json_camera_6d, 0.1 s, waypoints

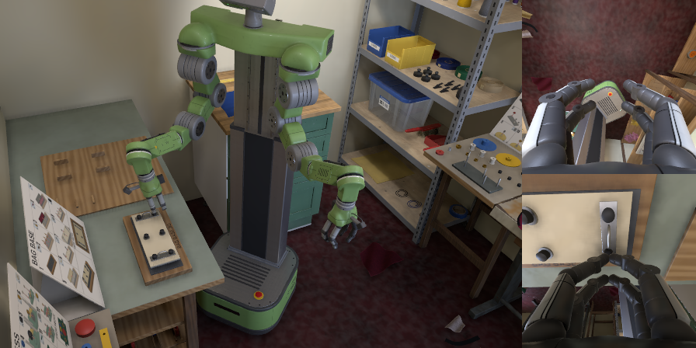R -378 122 1695, 11 75 65, -43 -56 71, 0, tips 19 -6 146, 18 7 146, -18 6 147, -18 -7 147. L 257 216 1539, -4 80 60, -83 30 -47, 40, tips 18 28 147, 18 -28 146, -18 -28 146, -18 28 146. Base. Camera 2031, 4 -80 -60
{"right": {"position": [-0.378, 0.122, 1.695], "rotation": [-0.896, 0.356, -0.265, -0.431, -0.556, 0.711], "gripper": 0.000, "thumb": [0.019, -0.006, 0.146], "index": [0.018, 0.007, 0.146], "middle": [-0.018, 0.006, 0.147], "ring": [-0.018, -0.007, 0.147]}, "left": {"position": [0.257, 0.216, 1.539], "rotation": [0.558, 0.516, -0.649, -0.828, 0.304, -0.470], "gripper": 0.040, "thumb": [0.018, 0.028, 0.147], "index": [0.018, -0.028, 0.146], "middle": [-0.018, -0.028, 0.146], "ring": [-0.018, 0.028, 0.146]}, "base": [0.000, 0.000, 0.000]}

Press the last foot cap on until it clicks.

{"right": {"position": [-0.378, 0.130, 1.703], "rotation": [-0.900, 0.354, -0.256, -0.423, -0.559, 0.713], "gripper": 0.000, "thumb": [0.019, -0.003, 0.146], "index": [0.018, 0.003, 0.145], "middle": [-0.018, 0.000, 0.145], "ring": [-0.018, -0.003, 0.145]}, "left": {"position": [0.257, 0.217, 1.539], "rotation": [0.555, 0.523, -0.647, -0.831, 0.309, -0.463], "gripper": 0.040, "thumb": [0.018, 0.028, 0.147], "index": [0.018, -0.028, 0.146], "middle": [-0.018, -0.028, 0.146], "ring": [-0.018, 0.028, 0.146]}, "base": [0.000, 0.000, 0.000]}
